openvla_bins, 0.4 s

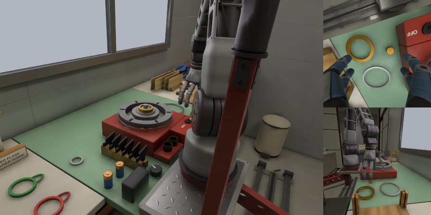R 146 -37 976, -7 90 42, -72 25 -65, 118, tips 18 -67 146, 18 67 147, -18 67 146, -18 -67 146. Base. Camera 486, 6 -90 -43

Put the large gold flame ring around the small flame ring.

167 155 169 129 128 129 239 128 128 128 128 128 128 128 128 128 128 128 128 128 128 128
